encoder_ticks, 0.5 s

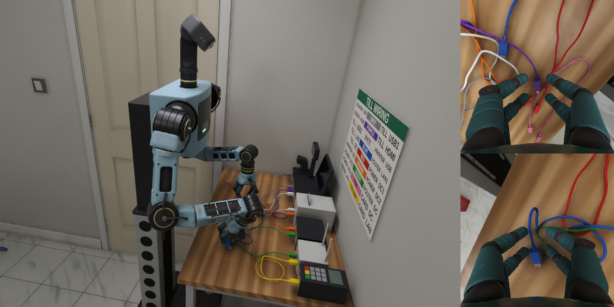R joints -6 22 -25 107 41 -104 4, 253 -135 30, -39 24 -89, 83 50 -23, 27, tips 19 -22 131, 19 21 131, -19 22 131, -19 -22 131. L joints -20 -8 -23 121 -16 -104 41, 291 99 76, 0 1 -100, -90 -43 -1, 26, tips 18 21 131, 19 -21 131, -19 -21 131, -19 21 131. Torso joints 870. Base. Camera 367 -1021 798, -13 90 -41, 98 17 6
1976,2299,1764,3260,2517,869,2090,27,19,-22,131,19,21,131,-19,22,131,-19,-22,131,1818,1956,1786,3426,1869,860,2511,26,18,21,131,19,-21,131,-19,-21,131,-19,21,131,870,0,0,2048

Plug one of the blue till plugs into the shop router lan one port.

1902,2343,1812,3325,2549,953,2019,15,19,-16,131,19,16,131,-19,15,131,-19,-18,131,1817,1956,1786,3426,1869,860,2511,26,18,21,131,19,-21,131,-19,-22,131,-19,21,131,870,0,0,2048
